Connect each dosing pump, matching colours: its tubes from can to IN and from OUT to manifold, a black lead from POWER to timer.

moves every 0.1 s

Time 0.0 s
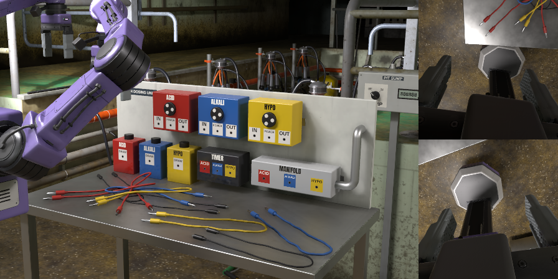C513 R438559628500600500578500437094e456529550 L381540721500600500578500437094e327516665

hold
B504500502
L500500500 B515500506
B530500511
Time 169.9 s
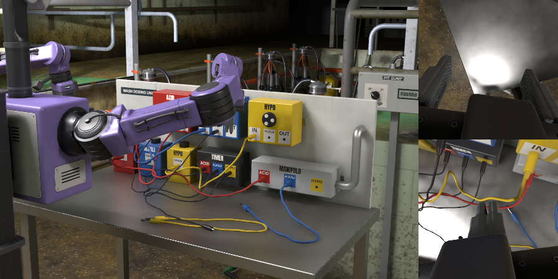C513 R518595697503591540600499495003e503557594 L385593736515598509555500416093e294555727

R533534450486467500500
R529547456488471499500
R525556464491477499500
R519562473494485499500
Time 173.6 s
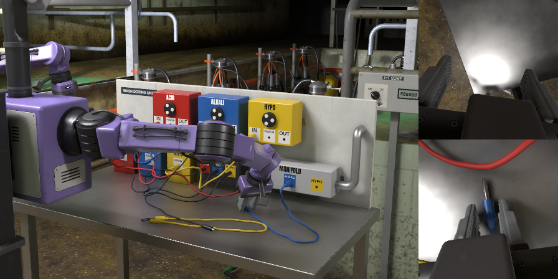C513 R529651682481582553594500534028e503577583 L385593736515598509555500416093e294554727

hold
hold
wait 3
R500498500495500498500
R500495499489499496500
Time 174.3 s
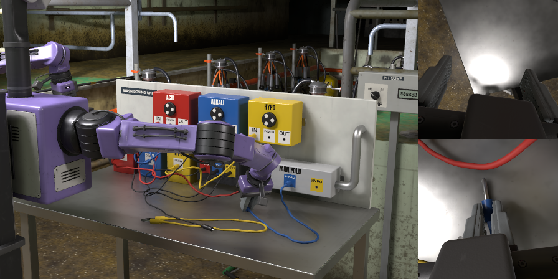C513 R529651682481583552594500534013e503577583 L385593736515598509555500416093e294554727

R499491499479499493500
R500486499470500490500
R501482499464500487500
R502477498461501485500
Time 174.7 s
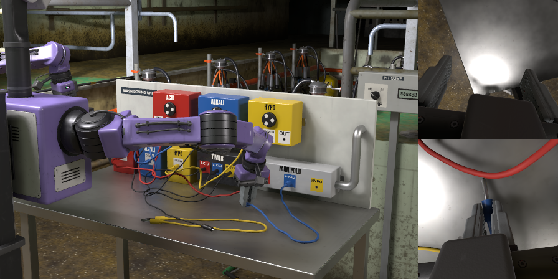C513 R529647681490597524594501534013e505571593 L385593736515598509555500416093e294554727

R501470498464503487500
R500460498470506489500e493469549
R499446500480512493500e491471533
R497435501488517497500e490471519
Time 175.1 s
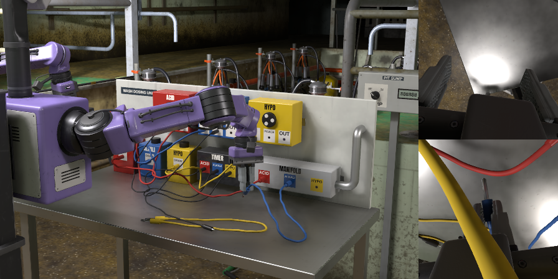C513 R529635681504599487596500528013e504560610 L385594736515599509555500416093e294554727

R495426504495521499500e489469511
R491424507499522500500
R488424512505523500500
R484426518512523500500
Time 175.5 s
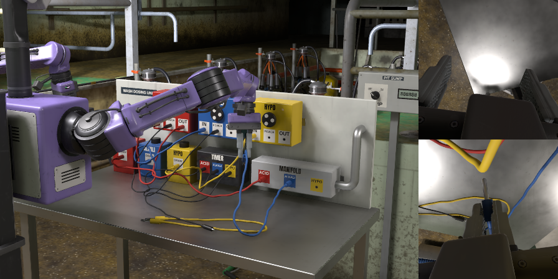C513 R527608683501599484600499502013e499548613 L385593736515598509555500416093e294554727

R479434526521522499500e492479482
R472446534528522496500e496488475
R467471542533522493500
R465495546534522490500
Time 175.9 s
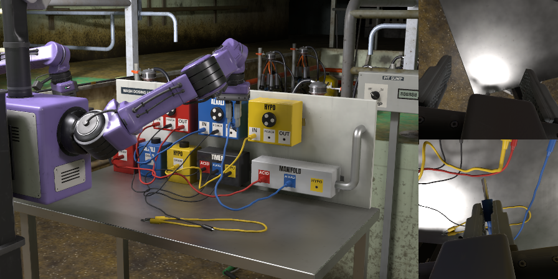C513 R518589694505599513596499474013e497542605 L385593736515598509555500416093e294555727

R470521545533521489500
R478535539530519488500
R490536532523513490500e505510498 L500500500
R500527526516508493500e504508506
